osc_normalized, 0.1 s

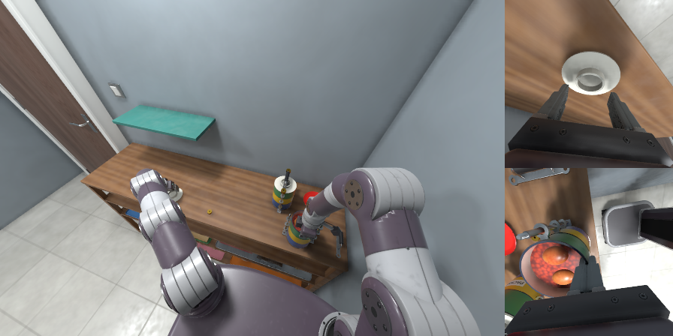R 367 -83 159, 2 1 -100, -100 -1 -2, 4. L 441 680 53, 38 23 -90, -50 87 1, 73. Base. Camera 19 28 862, 66 22 -71, 31 -95 0

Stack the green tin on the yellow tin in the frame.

[0.002, -0.001, -0.004, -0.002, 0.007, 0.000, 0.66, -0.001, -0.001, -0.047, 0.000, 0.000, 0.000, -0.55, 0.000, 0.000, 0.000]
